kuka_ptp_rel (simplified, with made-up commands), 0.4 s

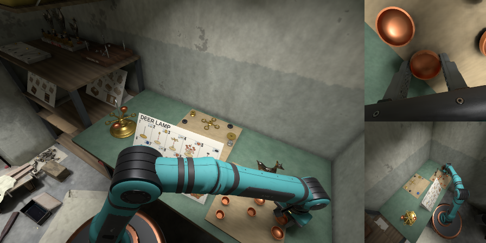R joints 73 18 93 0 69 -30, 280 -726 35, 0 0 -100, 69 73 0, 45. Camera -76 -372 805, 72 16 -67, 24 -97 2

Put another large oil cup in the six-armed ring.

PTP_REL {A1 0.01, A2 -1.13, A3 -3.77, A4 0.01, A5 4.89, A6 -0.02}
GRIP(33.9)
